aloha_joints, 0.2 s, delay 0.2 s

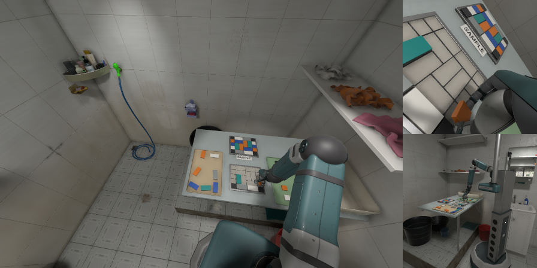R joints -6 57 113 -15 -21, 523 47 906, -15 -23 -96, 90 38 -24, 17, tips 15 24 125, 15 68 126, 7 44 66. Torso joints 840. Base. Camera 8 213 1790, 58 34 -74, 50 -86 0
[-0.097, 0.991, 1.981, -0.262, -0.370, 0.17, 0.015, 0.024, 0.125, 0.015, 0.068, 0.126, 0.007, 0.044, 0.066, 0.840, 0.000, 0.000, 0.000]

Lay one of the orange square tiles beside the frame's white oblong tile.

[-0.098, 1.017, 1.957, -0.262, -0.369, 0.02, 0.015, 0.030, 0.124, 0.016, 0.062, 0.125, 0.007, 0.044, 0.067, 0.840, 0.000, 0.000, 0.000]
